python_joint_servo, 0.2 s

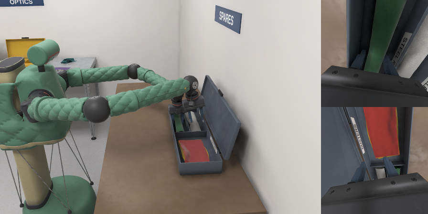R joints 111 42 -107 78 99 -80 -57, 965 -340 987, 21 1 -98, -98 -1 -21, 50. L joints 91 16 -92 77 90 -87 -29, 895 -60 824, 3 0 -100, 100 0 3, 50. Torso joints 495. Base. Camera 703 -1689 1686, 4 91 -42, 100 -6 -2
right.servo_j([1.935, 0.740, -1.867, 1.354, 1.722, -1.396, -0.998])
right.gripper.move(0.050)
left.servo_j([1.595, 0.286, -1.614, 1.343, 1.571, -1.515, -0.512])
left.gripper.move(0.050)
torso.move(0.495)
base.move(0.000, 0.000, 0.000)

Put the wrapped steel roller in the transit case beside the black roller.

left.servo_j([1.595, 0.284, -1.613, 1.339, 1.570, -1.516, -0.515])
